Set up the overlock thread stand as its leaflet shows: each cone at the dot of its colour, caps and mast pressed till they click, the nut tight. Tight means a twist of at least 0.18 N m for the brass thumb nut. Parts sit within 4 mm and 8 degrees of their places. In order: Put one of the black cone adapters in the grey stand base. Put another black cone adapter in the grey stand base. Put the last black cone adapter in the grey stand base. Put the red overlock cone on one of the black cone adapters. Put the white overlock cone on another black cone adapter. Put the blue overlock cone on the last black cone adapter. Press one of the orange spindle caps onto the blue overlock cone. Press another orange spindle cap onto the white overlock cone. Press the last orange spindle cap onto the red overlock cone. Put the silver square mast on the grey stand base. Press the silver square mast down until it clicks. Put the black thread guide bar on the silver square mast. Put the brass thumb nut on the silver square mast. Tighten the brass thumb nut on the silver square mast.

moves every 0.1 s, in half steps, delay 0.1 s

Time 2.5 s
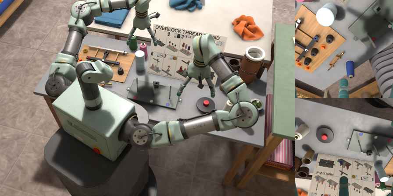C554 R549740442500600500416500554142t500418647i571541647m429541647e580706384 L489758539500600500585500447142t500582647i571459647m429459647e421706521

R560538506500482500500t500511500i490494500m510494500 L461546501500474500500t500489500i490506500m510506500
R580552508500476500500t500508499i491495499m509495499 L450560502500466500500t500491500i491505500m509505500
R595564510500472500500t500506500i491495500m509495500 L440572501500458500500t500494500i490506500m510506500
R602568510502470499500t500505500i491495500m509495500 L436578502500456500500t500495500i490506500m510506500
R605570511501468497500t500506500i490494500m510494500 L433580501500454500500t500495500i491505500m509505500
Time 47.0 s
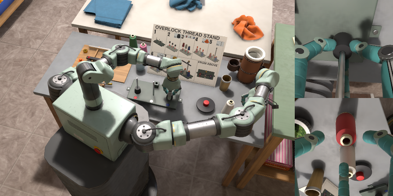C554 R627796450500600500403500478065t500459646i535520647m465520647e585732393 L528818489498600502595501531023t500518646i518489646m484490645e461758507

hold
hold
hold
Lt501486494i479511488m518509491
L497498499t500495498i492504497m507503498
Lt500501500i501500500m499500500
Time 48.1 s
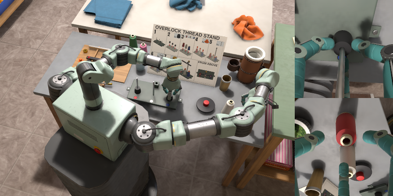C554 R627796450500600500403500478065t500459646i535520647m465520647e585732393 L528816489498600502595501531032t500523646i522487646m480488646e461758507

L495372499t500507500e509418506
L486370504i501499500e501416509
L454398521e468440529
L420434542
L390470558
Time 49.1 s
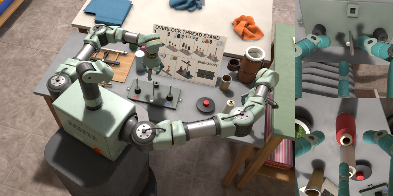C554 R627795450500600500403500478065t500459646i535520647m465520647e585732393 L500789504499600502595500530047t500532646i527484646m473484646e436740523

L375508564e374506527
L375512564e371506520
L376518561e369510512
L377522563e373514502
L377524563
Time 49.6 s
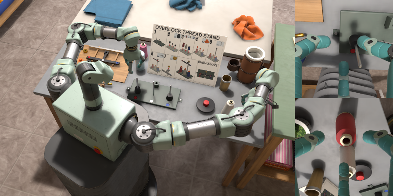C554 R627795450500600500403500478065t500459646i535520647m465520647e585733393 L474792518500600501595500531047t500532646i527484646m473484646e408742529

L379524562
L378526560
L378526560
L377524563
L377524563500500500500
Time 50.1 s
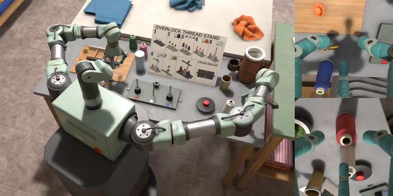C554 R627796450500600500403500478065t500459646i535520647m465520647e585732393 L448798532499600501595500530047t500532646i527484646m473484646e381744527

L379524562
L379524562
L379524562499500498500
L379524562
L382526560
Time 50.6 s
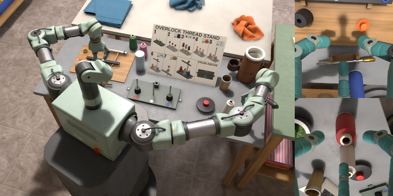C554 R627795450500600500403500478065t500459646i535520647m465520647e585732393 L423804545500600500595500530047t500532646i527484646m473484646e359744518

L392528554
L417532541
L447534525
L475526513
hold
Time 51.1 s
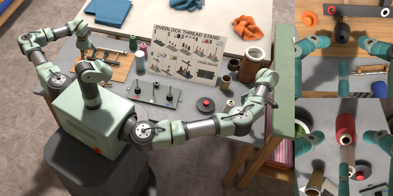C554 R627795450500600500403500478065t500459646i535520647m465520647e585732393 L404811555500600500595500530047t500532646i527484646m473484646e349745512

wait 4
L501496497
hold
hold
hold
L501510497t500497500i497502500m503502500
L501524497498500501500t500498500i496502499m503502499
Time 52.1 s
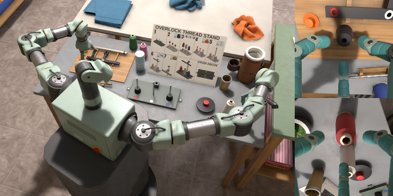C554 R627795450500600500403500478065t500459646i535520647m465520647e585732393 L404811555500600500595500530047t500532646i527484646m473484646e348745511

L501538497t500491498i488507496m512507496
L502540499t500499500i498501500m502501500
L499538498t500491497i490506496m510506496
L499532498t500503501i505497502m495498502
L499520498
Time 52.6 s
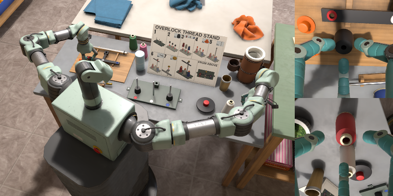C554 R627795450500600500403500478065t500459646i535520647m465520647e585732393 L404819555500600499595501531031t500525645i520489645m480488644e350748512

Lt500505502
hold
L499498498m499499501
hold
Lt500496500i497502500m503501500
Lm504502500
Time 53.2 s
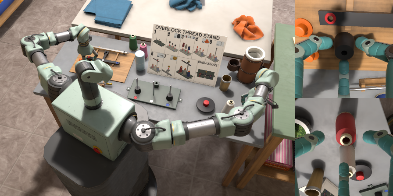C554 R627795450500600500403500478065t500459646i535520647m465520647e585732393 L404821555500600500595500530040t500528646i524486646m475486647e350749512

Lt500496500i496502500m504503500
Lt500496500i496502500m504502500
Lt500496500m504503500
Lt500496500i496502500m504502500
Lt500501500i496502500m502501500
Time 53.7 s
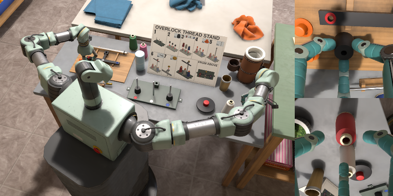C554 R627795450500600500403500478065t500459646i535520647m465520647e585732393 L404821555500600500595500530028t500522647i519489646m481489647e350749512

Lt500497499i496502499m505503498
Lt500488495i486508493m515509492
Lt500483493i482510490m520511489
L501496497i483510490
L502478496m518511490
L511458491t500486493i484511490
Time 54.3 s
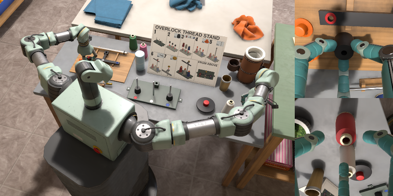C554 R627795450500600500403500478065t500459646i535520647m465520647e585732393 L404821555500600500595500530024t500520646i517489646m483490646e350749512

L536440478
L565434461m517511490
L592440444
L606446436
L613452431
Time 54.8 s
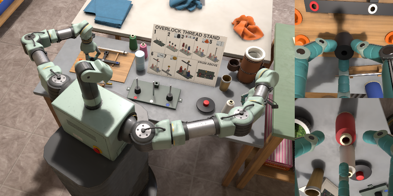C554 R627795450500600500403500478065t500459646i535520647m465520647e585732393 L413811550500600500595500531024t500520646i517490646m483490646e353746514

L615454430
L615456430
L615456430
L613456431
L612454430
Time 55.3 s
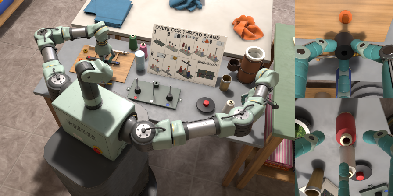C554 R627795450500600500403500478065t500459646i535520647m465520647e585732393 L438802536500600500595500530024t500520646i517490646m483490646e368745523

L612454430
L615454430
L615456430
L615456430i485511491m517512490
L613456431
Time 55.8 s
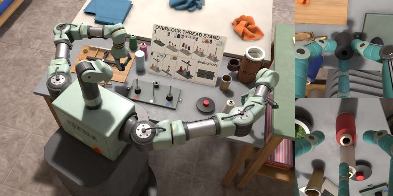C554 R627795450500600500403500478065t500459646i535520647m465520647e585732393 L462793521499600500595501530024t500520646i517490646m483490646e393742529

L613458431
L615466430
L613476429
L612490430
L605498434e622510466
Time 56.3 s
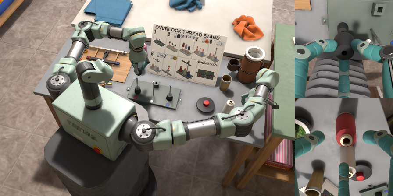C554 R627796450500600500403500478065t500459646i535520647m465520647e585732393 L487785506499600500595501531024t500520646i517490646m483490646e421738528

L586504445e600514468
L564506459
L536504478t500485493i486512491
hold
L501498497
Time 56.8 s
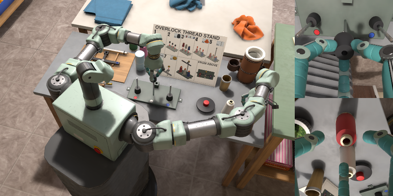C554 R627796450500600500403500478065t500459646i535520647m465520647e585732393 L505786496499600500595501531024t500520646i517490646m483490646e441739522

hold
hold
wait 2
L496498500
L494498501
hold
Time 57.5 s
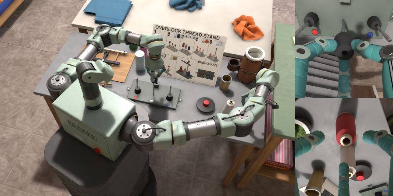C554 R627796450500600500403500478065t500459646i535520647m465520647e585732393 L505786495500600500595501530024t500521646i517490646m483490646e441739521

hold
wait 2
L496502498
L496506498501500497500
L495512499
L495512499
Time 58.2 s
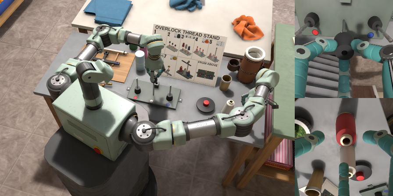C554 R627796450500600500403500478065t500459646i535520647m465520647e585732393 L505787496500600500595500530024t500521646i517490646m483490646e441739522

L495512499m516512490
L497512499
L497512499
L497512499
hold
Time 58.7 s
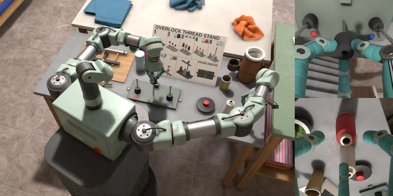C554 R627796450500600500403500478065t500459646i535520647m465520647e585732393 L505790496501600500595499531024t500521646i517490646m483491646e440742522

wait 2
L497498499
hold
L497500499
L497516499
L497536499
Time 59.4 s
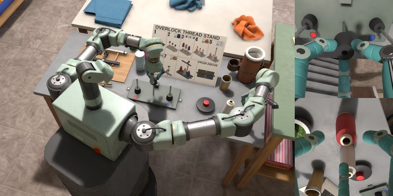C554 R627796450500600500403500478065t500459646i535520647m465520647e585732393 L505791496501600500595499530024t500521646i517490646m483491646e440743522

L497564499
L497582499
L497596499
L497596499501500497500i486513491m515512491
L496582500
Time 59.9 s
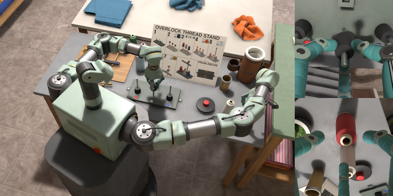C554 R627796450500600500403500478065t500459646i535520647m465520647e585732393 L505806496500600500595500530024t500521646i517490646m483491646e439752521

L497564499
L497544499
L497530499
L497516499
L497506499
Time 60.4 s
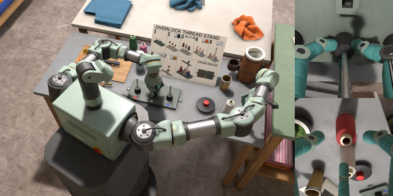C554 R627796450500600500403500478065t500459646i535520647m465520647e585732393 L505819496501600500595499530024t500521646i517491646m483491646e438761520

hold
hold
R493510500t500504500i496498500m504498500
R490524499t500505500i495497500
R487540498m504497500
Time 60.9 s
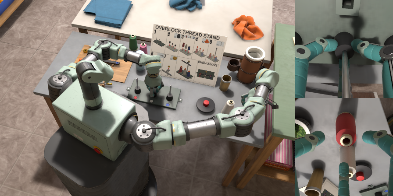C554 R627796450500600500403500478062t500461646i534519647m466520647e585732393 L505819496502600500595498530024t500521646i517491646m483491646e437762520

R487546498t500503500i495497499m504497499 Lt500484492i486512492m514513491
R490548499t500511497i486492495m514492495
R495544499t500501500i500500499m501500500
R496538498i504502501
R497532499
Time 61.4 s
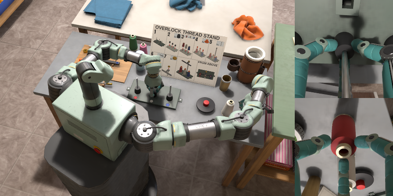C554 R625807450500600500403500478044t500468645i525514645m475515645e585738392 L505819496502600500595498530024t500521646i517491646m482491646e437762520

R496522498
hold
hold
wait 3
R495494499
hold
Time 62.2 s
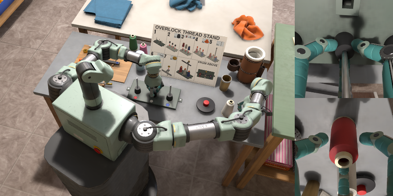C554 R625811450500600500403500478053t500465646i530517647m470517646e585740392 L505819496502600500595498530024t500521646i517491646m482491646e437762520

R495492499
R495494499
hold
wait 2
Rt500504500i496498500m504498500 Lt500489495i492508495m510508495
Lt500497499i498502499m502502499
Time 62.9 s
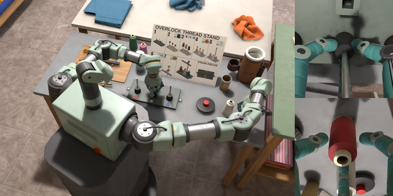C554 R625810450500600500403500478053t500465646i530517647m470517646e585740392 L505819496502600500595498530024t500521646i517491646m482491646e437762520

Rt500504500i495498500m504498500 Lt500501500i501500500m499500500
Rt500504500i496498500m504498500 Lt500502500i502499500m498499500
Rt500504500i496497500m504498500 Lt500503500i503499500m497499500
Rt500505500i496497500m504497500 Lt500505500i505497500m495497500
Rt500501500i499499500m501499500 Lt500513500i512493500m488492500
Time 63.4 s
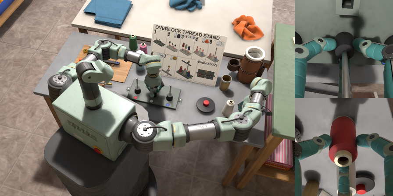C554 R625810450500600500403500478041t500471647i525514647m476514647e585740392 L505819496502600500595498530031t500525647i520489646m480490646e437762520

Rt500509497i488493495m511493495 Lt500515500i515491500m485490500
Rt500517493i478487489m521488489 Lt500512500
Rt500522490i473484484m526485485
Ri474485485 Li503498500m498498500
hold
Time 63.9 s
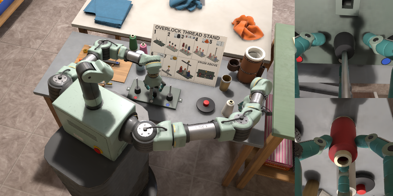C554 R625810450500600500403500478037t500472646i523514646m478513646e585740392 L505819496502600500595498530065t500541647i535480646m465480646e437762520

R497490499
R495472499 L497498499
R491446501 L497500499
R477414505 Le505508497
R462390511 L497494499
R446376519 L497476499
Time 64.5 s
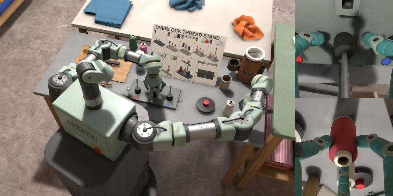C554 R624804450500600500403500478037t500473646i523514646m478513646e585736391 L505820496502600500595498530066t500541647i536480646m465479646e437762520

R435374523 L497450499
R422382526 L497418499
R410398529 L497394499
R392428535 L497374499
R379456540 L485376498498500501500e499426510
